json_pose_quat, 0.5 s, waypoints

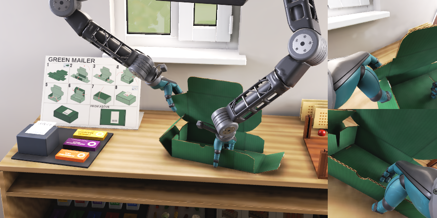R -72 -97 18, -3 12 -99, 100 -7 -4, 61, tips 15 7 125, 23 79 125, 6 87 123, -10 40 65. L 34 95 161, -10 -46 -88, -99 11 5, 54, tips 15 -13 124, 24 -81 125, 6 -82 125, -10 -41 66. Base. Camera -1631 -410 867, 88 30 -38, 32 -95 1
{"right": {"position": [-0.072, -0.097, 0.018], "rotation": [0.054, -0.729, -0.681, -0.030], "gripper": 0.061, "thumb": [0.015, 0.007, 0.125], "index": [0.023, 0.079, 0.125], "middle": [0.006, 0.087, 0.123], "ring": [-0.010, 0.040, 0.065]}, "left": {"position": [0.034, 0.095, 0.161], "rotation": [0.198, 0.653, -0.717, 0.144], "gripper": 0.054, "thumb": [0.015, -0.013, 0.124], "index": [0.024, -0.081, 0.125], "middle": [0.006, -0.082, 0.125], "ring": [-0.010, -0.041, 0.066]}, "base": [0.000, 0.000, 0.000]}

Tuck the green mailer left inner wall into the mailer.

{"right": {"position": [-0.076, -0.098, 0.007], "rotation": [0.069, -0.729, -0.680, -0.017], "thumb": [0.015, 0.006, 0.124], "index": [0.023, 0.082, 0.126], "middle": [0.006, 0.083, 0.125]}, "left": {"position": [0.037, 0.152, 0.163], "rotation": [0.185, 0.635, -0.735, 0.145], "gripper": 0.039, "thumb": [0.016, -0.028, 0.123], "index": [0.023, -0.073, 0.125], "middle": [0.006, -0.075, 0.124], "ring": [-0.010, -0.041, 0.065]}}
